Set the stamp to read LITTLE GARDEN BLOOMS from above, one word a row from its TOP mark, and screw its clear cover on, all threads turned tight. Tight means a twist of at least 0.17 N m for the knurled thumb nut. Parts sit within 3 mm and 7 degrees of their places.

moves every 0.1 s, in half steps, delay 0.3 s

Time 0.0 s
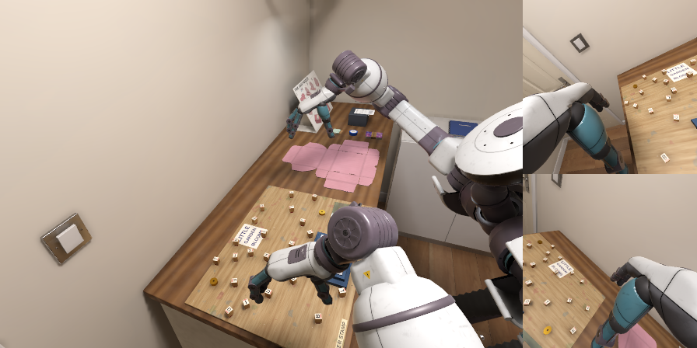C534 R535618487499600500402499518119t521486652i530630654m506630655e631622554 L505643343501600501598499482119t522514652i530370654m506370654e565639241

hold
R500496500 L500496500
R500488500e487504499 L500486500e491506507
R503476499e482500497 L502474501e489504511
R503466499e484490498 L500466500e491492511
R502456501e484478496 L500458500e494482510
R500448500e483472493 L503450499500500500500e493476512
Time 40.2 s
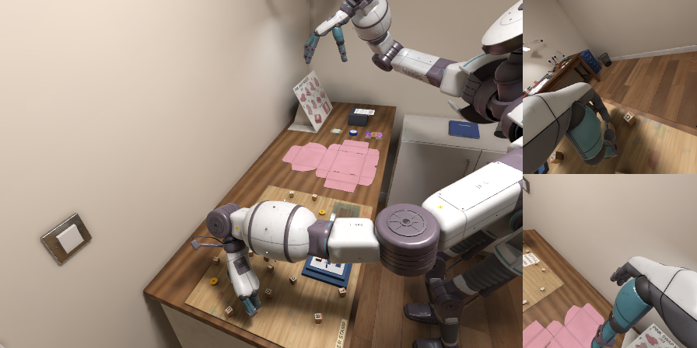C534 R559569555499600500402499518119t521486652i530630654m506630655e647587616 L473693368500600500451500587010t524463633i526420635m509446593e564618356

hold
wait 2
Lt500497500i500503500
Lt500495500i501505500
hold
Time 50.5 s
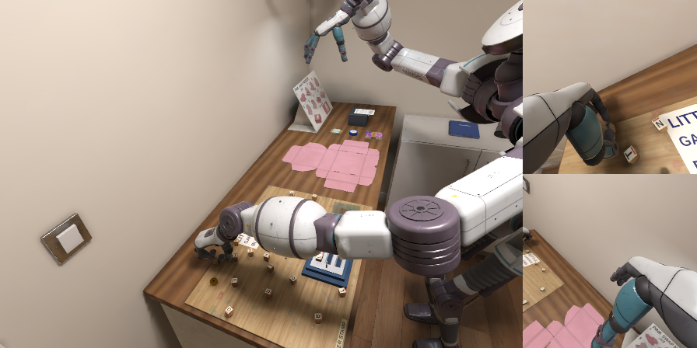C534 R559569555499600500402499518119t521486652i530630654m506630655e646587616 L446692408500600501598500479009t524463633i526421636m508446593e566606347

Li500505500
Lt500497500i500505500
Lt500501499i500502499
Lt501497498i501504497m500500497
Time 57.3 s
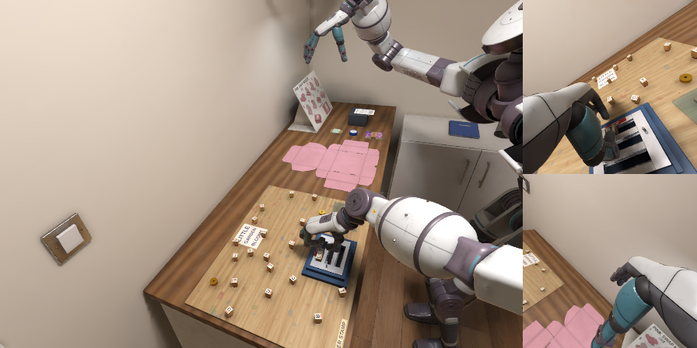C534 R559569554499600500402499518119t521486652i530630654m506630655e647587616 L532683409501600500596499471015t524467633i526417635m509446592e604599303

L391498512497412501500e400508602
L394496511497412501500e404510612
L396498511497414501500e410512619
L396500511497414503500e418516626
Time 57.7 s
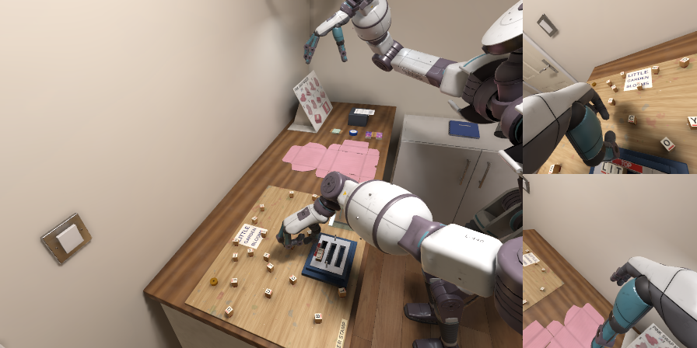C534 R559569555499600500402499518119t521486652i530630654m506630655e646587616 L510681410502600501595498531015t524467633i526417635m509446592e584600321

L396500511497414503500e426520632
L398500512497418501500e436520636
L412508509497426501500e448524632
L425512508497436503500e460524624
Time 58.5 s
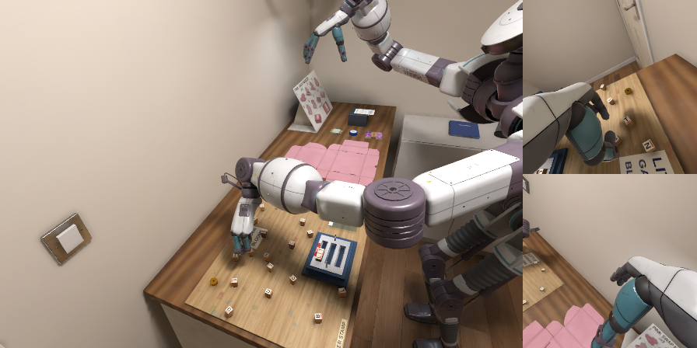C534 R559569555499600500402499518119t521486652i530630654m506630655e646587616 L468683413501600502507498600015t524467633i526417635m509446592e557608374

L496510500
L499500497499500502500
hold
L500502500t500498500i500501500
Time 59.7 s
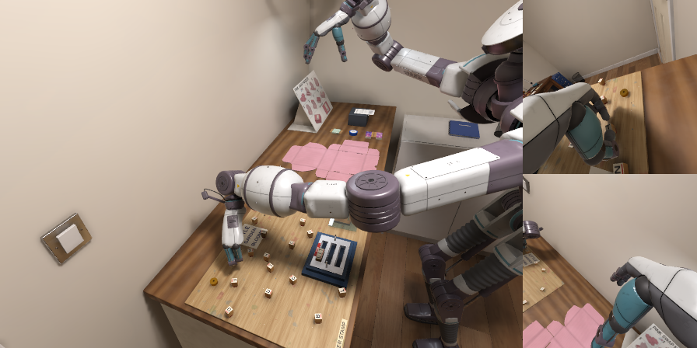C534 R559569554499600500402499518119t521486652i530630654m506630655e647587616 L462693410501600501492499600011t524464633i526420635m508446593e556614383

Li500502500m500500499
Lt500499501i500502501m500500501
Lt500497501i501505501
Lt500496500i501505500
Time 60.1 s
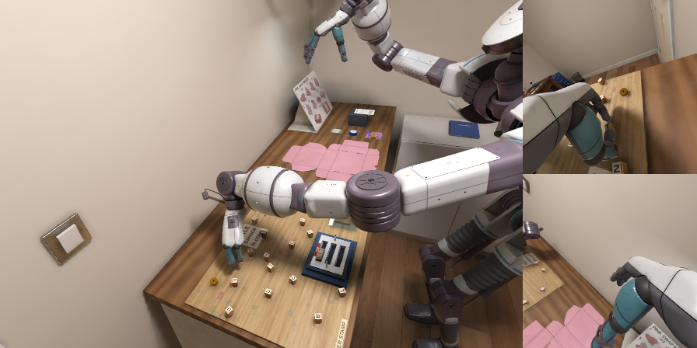C534 R559569555499600500402499518119t521486652i530630654m506630655e647587616 L462693411500600501492499600010t524463633i526421635m509446592e556614383

Lt500496500i501505500
Lt500496500i500506500
Li500505500
Lt500499498i500502498m500500499
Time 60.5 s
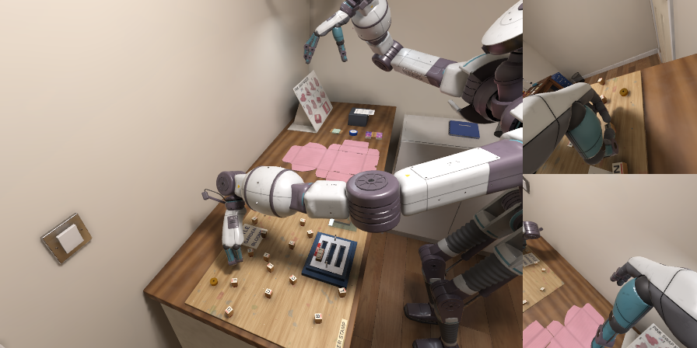C534 R559569555499600500402499518119t521486652i530630654m506630655e647587616 L462693411500600501492499600003t524460633i527427636m509446593e556614383

Lt501496497i501504496m500500496
Lt501494496i502506495
L500498500i501506497m500500496
L500484500t501492497i501507497m500500496
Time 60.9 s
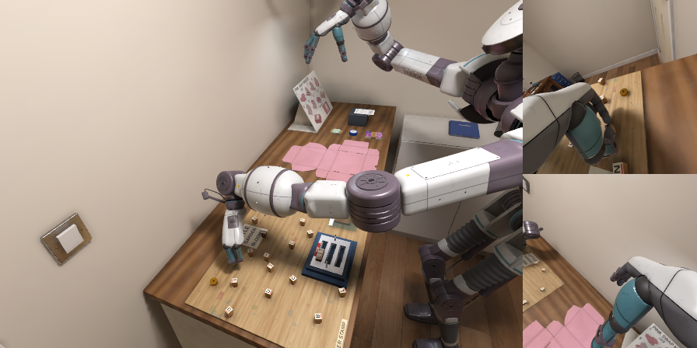C534 R559569555499600500402499518119t521486652i530630654m506630655e647587616 L462693410500600501492499600003t524461633i527428635m509446592e556614383

L500466500m500500496
L506446500500506500500m500500496
L519434501500514500500e503460450
L539442499500530500500m500500496e513458417
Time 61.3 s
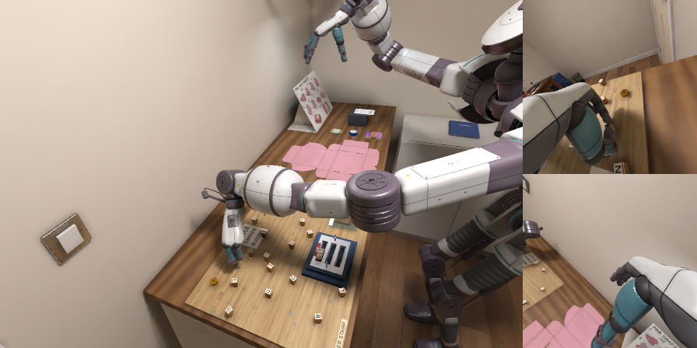C534 R559569555499600500402499518119t521486652i530630654m506630655e647587616 L462689410500600501492499600003t524460633i527428635m509446586e556612382

L561460499498546499500e526466394
L576476499497558501500m500500496e534472384
L588490502497570501500e546476378
L599500502496578498500m500499498e555482378
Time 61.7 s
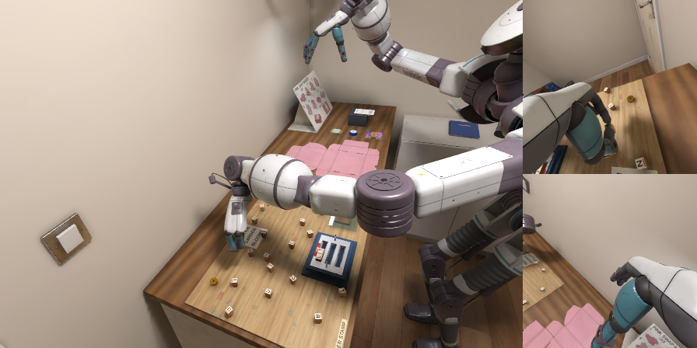C534 R559569555499600500402499518119t521486652i530630654m506630655e646587616 L470677411500600500513501599003t524460633i527428636m509446582e559604365

L605500502496582498500e562482381
L608504501498582499500e569486384
L608504501500582500500e577488387
L608504501499584502500e583488392
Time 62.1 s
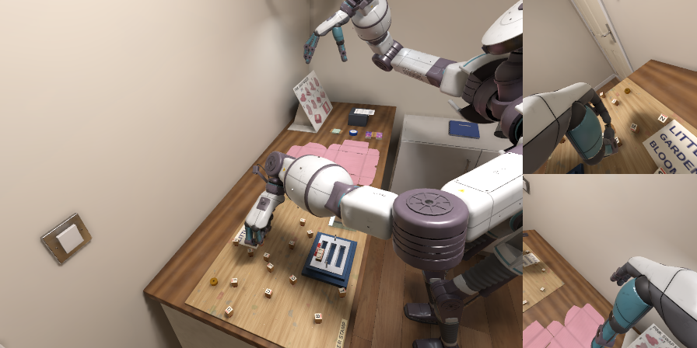C534 R559569555499600500402499518119t521486652i530630654m506630655e647587616 L490676412497600497564504576004t524460633i527428636m509445579e570600340

L608504501499584502500
L608504501502584501500
L608508501502584501500
L598514499502578501500e598496424
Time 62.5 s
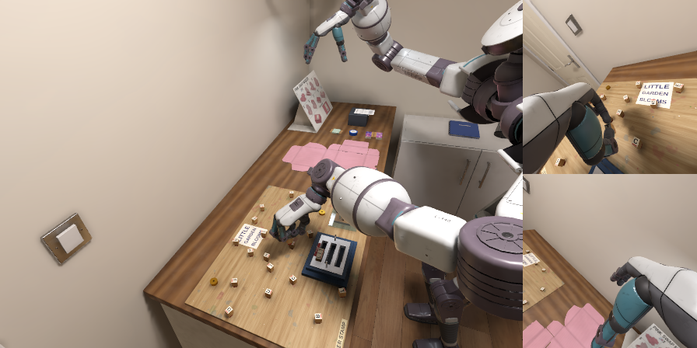C534 R559569555499600500402499518119t521486652i530630654m506630655e646587616 L514676412493600498597507524004t524460633i527428636m509445579e587597317

L569522500504556502500
L539524501504532500500
L514520502
L500508500501504498500
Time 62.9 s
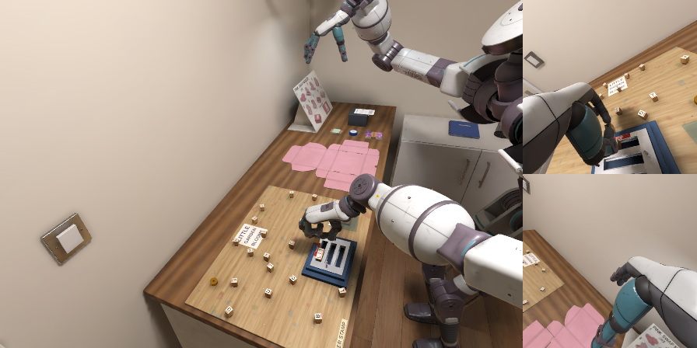C534 R560569554499600500402499518119t521486652i530630654m506630655e647587616 L534678413491600502595510472004t524460633i527428636m509445579e606597301

L500502500501502498500
hold
hold
L501506498503500499500
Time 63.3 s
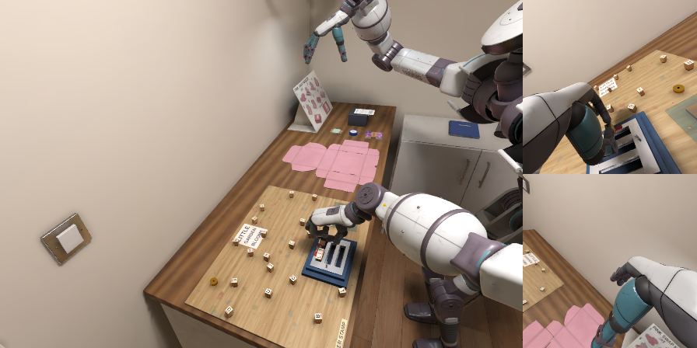C534 R559569555499600500402499518119t521486652i530630654m506630655e647587616 L536680413492600504593509465004t524460633i527428636m509445579e609598300

L501514498505502498500
L501518498
L500520500
L499518502
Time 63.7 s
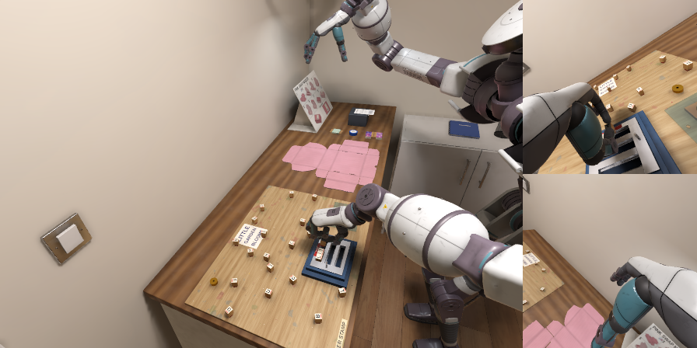C534 R559569555499600500402499518119t521486652i530630654m506630655e647587616 L536682413493600506593509465004t524460633i527428636m509445579e610599299

L500514500
L500510500
L500506500
L500502500499500497500
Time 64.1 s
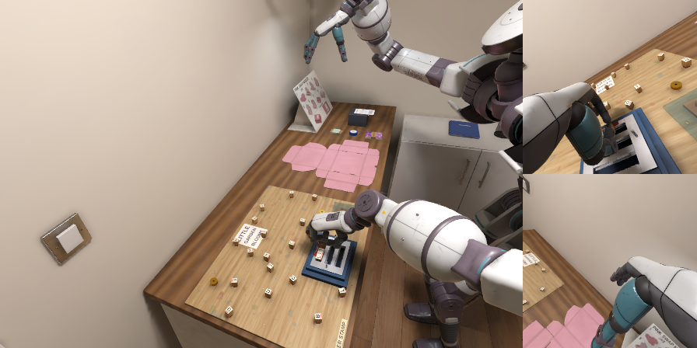C534 R559569555499600500402499518119t521486652i530630654m506630655e647587616 L536685413493600506593509465004t524460633i527428636m509445579e609600299

L501502498496502494500
L500502500492502488500
L497502501492500484500
L497502501
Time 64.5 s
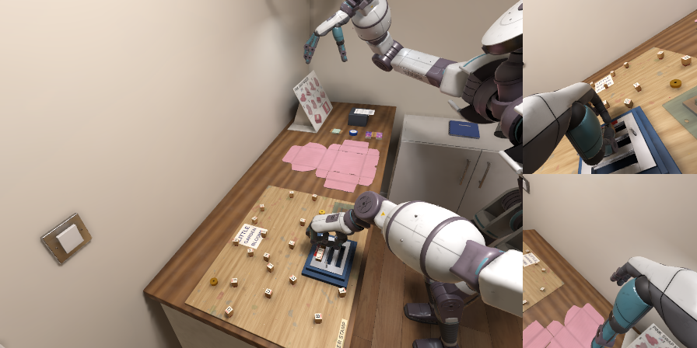C534 R559569555499600500402499518119t521486652i530630654m506630655e647587616 L536686413495600505593507464004t524460633i527428636m509445579e608600300

L498504499498500495500
L498506495502500496500
L496506494506500496500
L496504494
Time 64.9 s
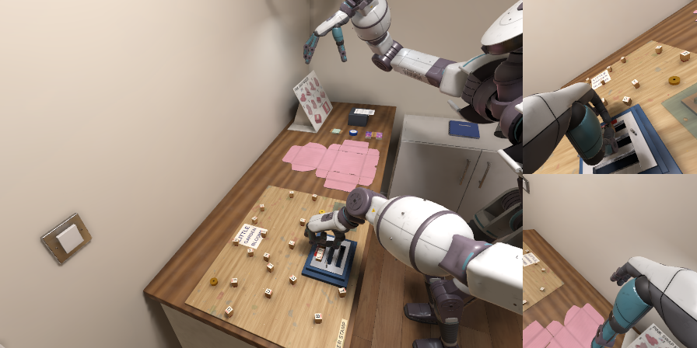C534 R559569555499600500402499518119t521486652i530630654m506630655e646587616 L536687413503600501593498464004t524460633i527428636m509445579e605599302

hold
hold
Lt500494498i501506498
L500500500t500498499i500502499
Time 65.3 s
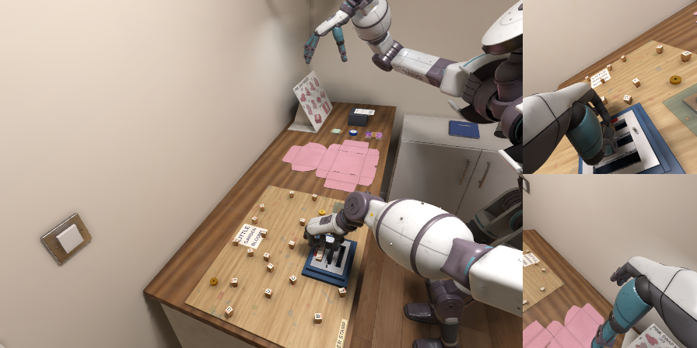C534 R559569555499600500402499518119t521486652i530630654m506630655e647587616 L535688412505600504593497464004t524460633i527428636m509445579e606599301

Lt500501500i500499500
hold
Lt500502500i500498500
Lt500503500i499495500m500501504
Lt500505500i499492500m500500507
Lt500506500i499492500m500500507
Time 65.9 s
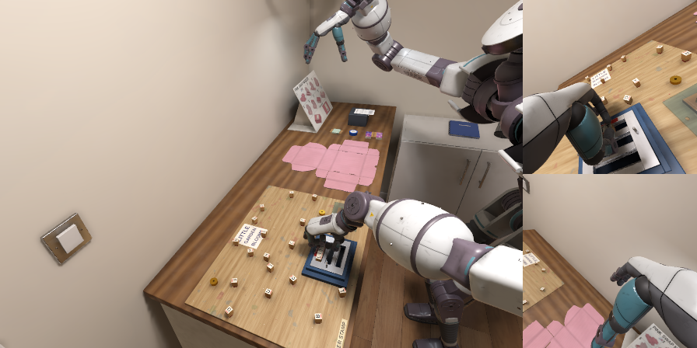C534 R559569555499600500402499518119t521486652i530630654m506630655e647587616 L535688412505600504593497464005t524461634i527427636m509445579e606599301

Lt500504500m500500508
Lt500501500m500500507
hold
Lm500500503
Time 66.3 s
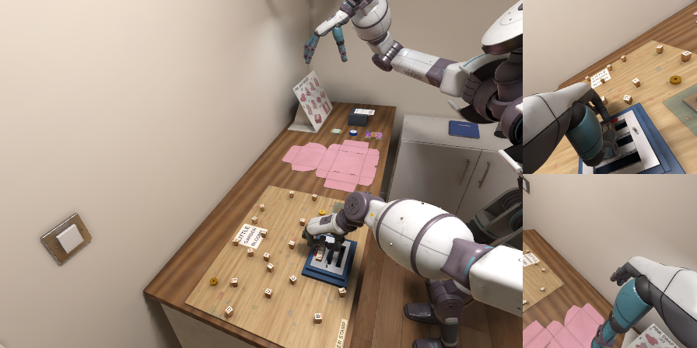C534 R559569555499600500402499518119t521486652i530630654m506630655e647587616 L535688412505600504593497464014t524466633i526419636m509445586e606599301

L500496500
L500482500e500486500
L503468493500496500500
L512466455500480500500
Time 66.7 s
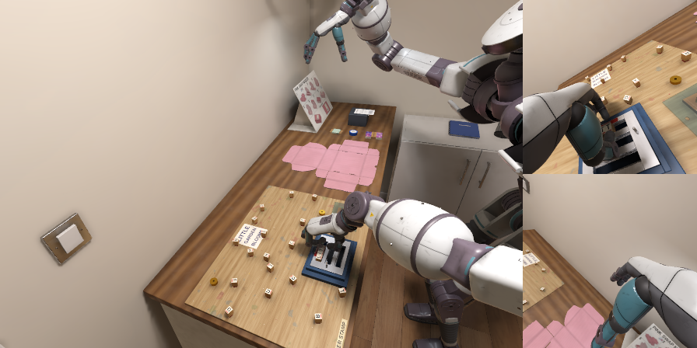C534 R559569555499600500402499518119t521486652i530630654m506630655e647587616 L535688412505600504593497464015t524466633i526417636m509446592e606599301

L525474413497462501500
L532486386497450503500
L536498376497446503500
L533512382495446502500
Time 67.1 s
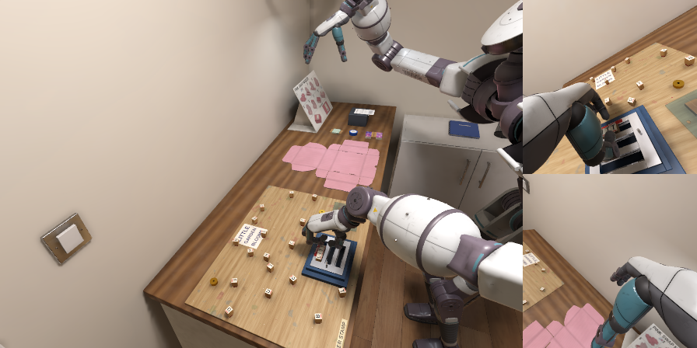C534 R559569555499600500402499518119t521486652i530630654m506630655e647587616 L537682406504600504596497474014t524466633i526417636m509446593e615597296

L529524397496452500500
L517534433496468500500
L508536471
L501524492498496499500
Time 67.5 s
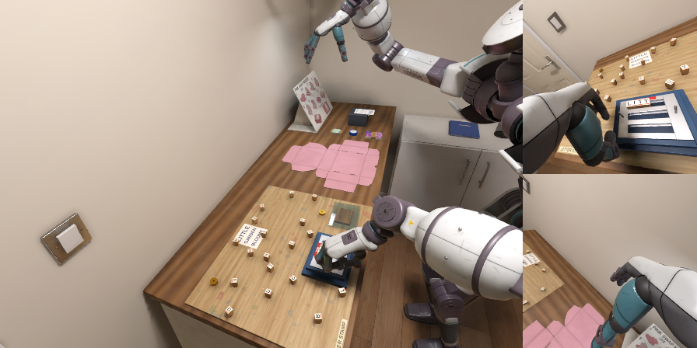C534 R560569554499600500402499518119t521486652i530630654m506630655e647587616 L544682380501600503599499513015t524466633i526417636m509446593e633598288

L501510498
hold
hold
L488510504t500497500i500503500
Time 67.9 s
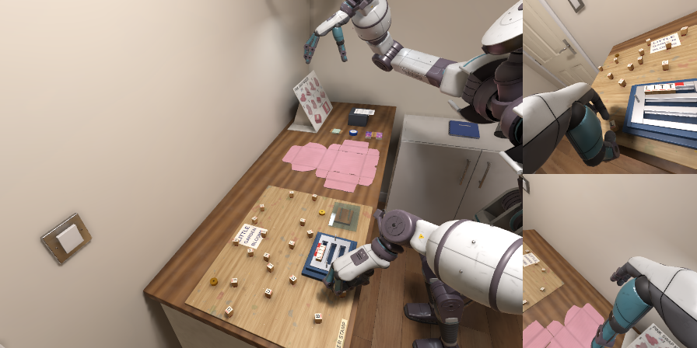C534 R559569555499600500402499518119t521486652i530630654m506630655e647587616 L546688374501600502597499523015t524466633i526417636m509446593e634599288

L476520505t500498499i500503499m500500499
L481522503t500499500i500502500m499500500
L493518501i500501500m499500500e488496504
Lt500498499i500503499m500500499
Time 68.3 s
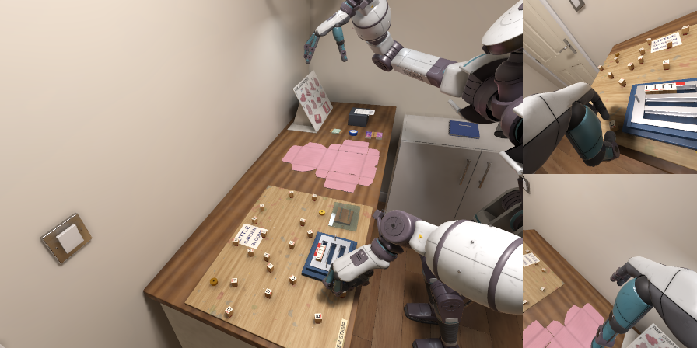C534 R560569555499600500402499518119t521486652i530630654m506630655e647587616 L545689374501600501597499523013t524465633i526419636m509446593e631599289

Lt500499500i500500499m501500500
hold
Li500499501m500500501
Li500501501
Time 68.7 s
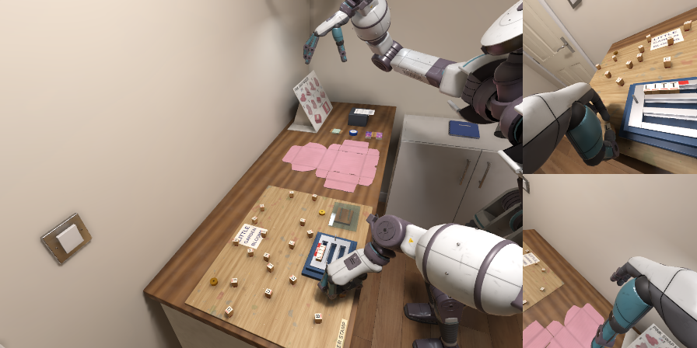C534 R559569555499600500402499518119t521486652i530630654m506630655e646587616 L543692374501600502597499523010t524464633i526421635m508446592e629599289

Lt500496500i500504500
Lt500495500i501505500
Li501505500
Lt500497500i501505500
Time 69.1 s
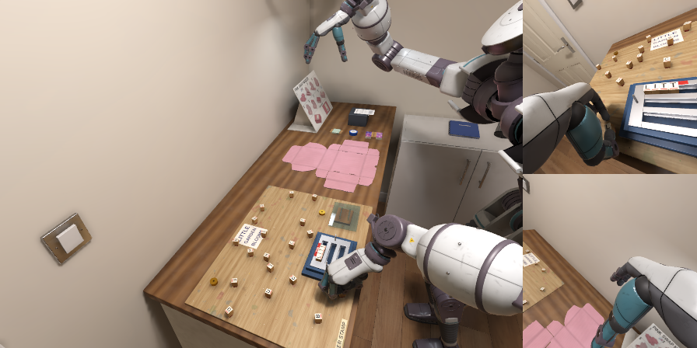C534 R559569555499600500402499518119t521486652i530630654m506630655e646587616 L543692374501600502597499523010t524464633i526421636m509446593e629599289

Lt500498500i500505500
Lt500502499i500501499
Lt500499498i500503498m500500498
L500500500t501497498m500501496
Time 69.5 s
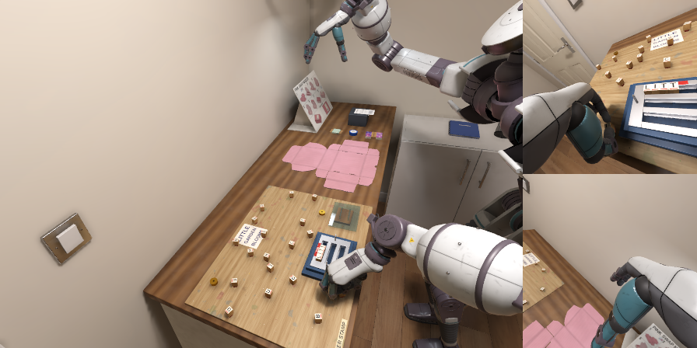C534 R559569555499600500402499518119t521486652i530630654m506630655e646587616 L543692374501600502597499523003t524459633i527426636m508446593e629599289

L500484500t501494498i501505498
L500464500m500500496
L500444504499502502500t501493498i501506498m500500496
L499434517499508502500i501507497m500500496
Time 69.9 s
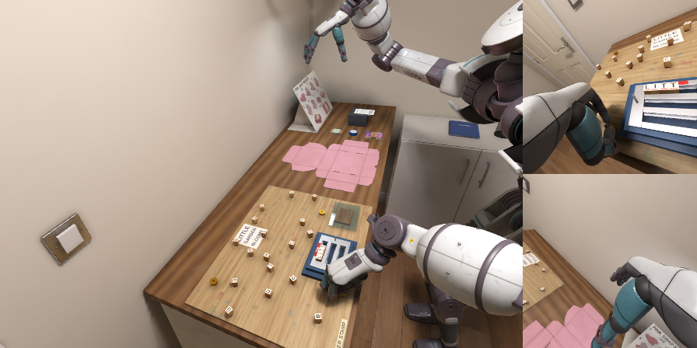C534 R559569555499600500402499518119t521486652i530630654m506630655e646587616 L543692374501600502597499523003t524460633i527427635m509446590e629599289

L495444550499520502500t500492497m500500496
L489462584498534504500m500500496
L487482611500542506500
L485496621499546508500t501492497m500500496e423494535
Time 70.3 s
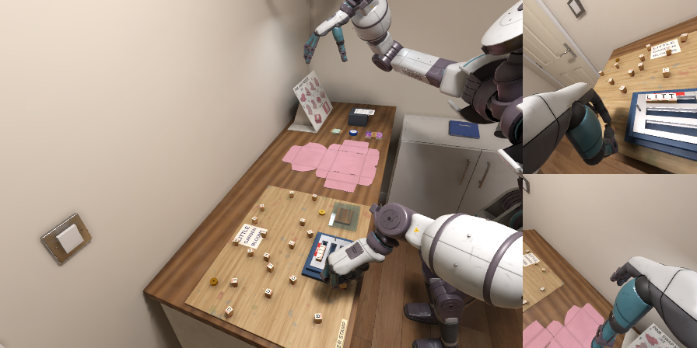C534 R559569555499600500402499518119t521486652i530630654m506630655e646587616 L543679377500600501598500519003t524460633i527427636m509446585e630597289

L484504623501550509500e421494541
L487508616503548508500
L493520581502532505500m500498499
L495524543503516503500
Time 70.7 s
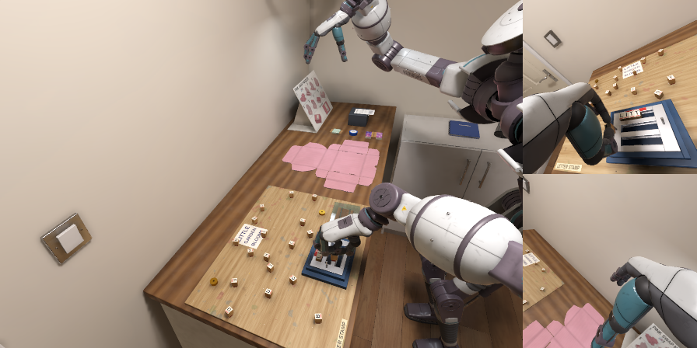C534 R559569555499600500402499518119t521486652i530630654m506630655e646587616 L539676401495600501599505486003t524460633i527427636m509446581e614596296

L498520514504508502500
hold
L501500498
hold
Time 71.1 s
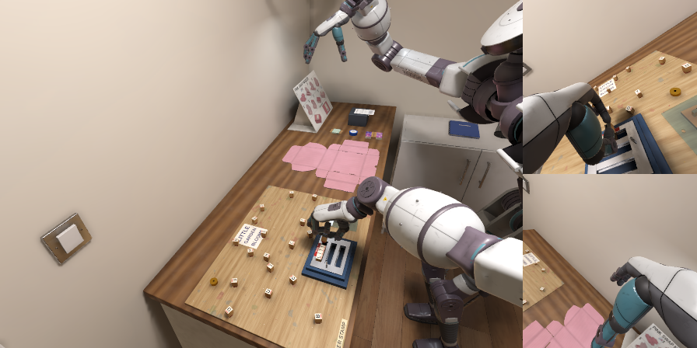C534 R559569555499600500402499518119t521486652i530630654m506630655e646587616 L537680417492600503594508466004t524460634i527427636m509444579e606598301

hold
L500506500502498496500
L500512500503496493500
L500516500
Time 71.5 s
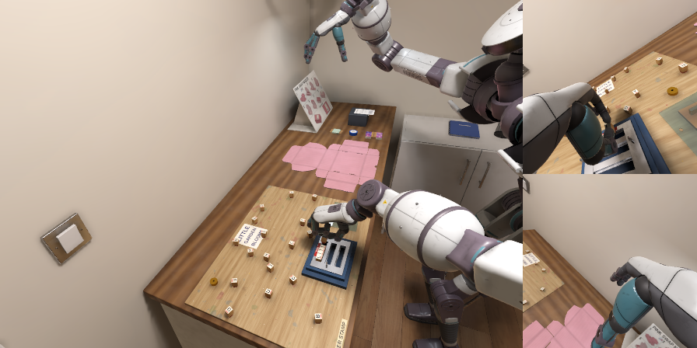C534 R559569555499600500402499518119t521486652i530630654m506630655e646587616 L537680416492600504593509465004t524460634i527427636m509444579e606598301

L500520500
L500518500
L500514500
L500510500
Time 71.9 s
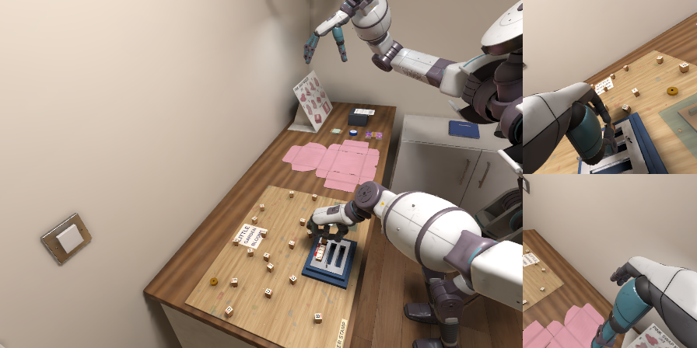C534 R559569555499600500402499518119t521486652i530630654m506630655e646587616 L538683417495600505594507467004t524460634i527427636m509444579e605599302

hold
L501502498499500497500
L503502499497500492500
L499502502495500487500e479482515
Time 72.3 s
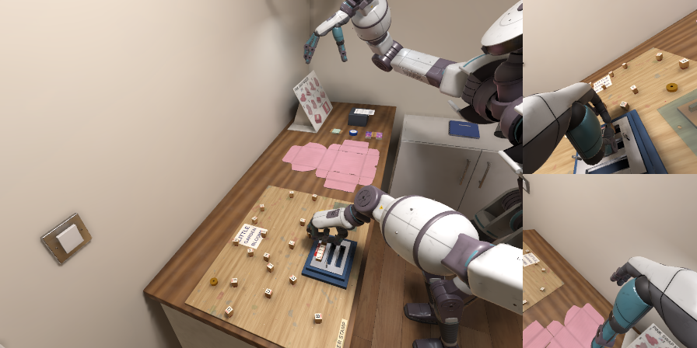C534 R559569555499600500402499518119t521486652i530630654m506630655e646587616 L538686417495600505594507467004t524460634i527427636m509444579e605600302

L497502501492500484500
L496502500
L498504499498500495500
L496506494503500497500
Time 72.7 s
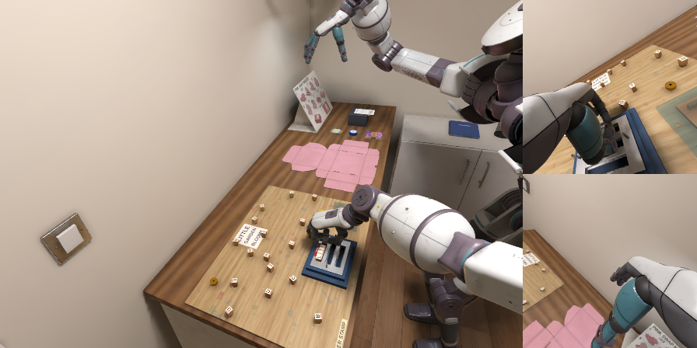C534 R559569555499600500402499518119t521486652i530630654m506630655e646587616 L538686417502600503594499467004t524460634i527427636m509444579e602597304

L494506493506500496500
L496504494
hold
hold
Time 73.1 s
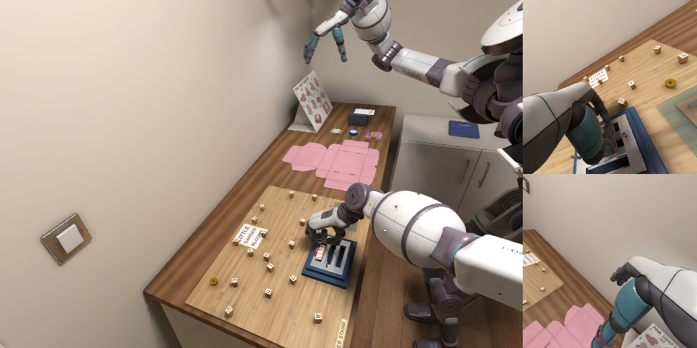C534 R559569555499600500402499518119t521486652i530630654m506630655e646587616 L537687416506600502594495467004t524460634i527427636m509444579e602598304

hold
hold
Lt501494497i501505498
Lt500498499i500502499
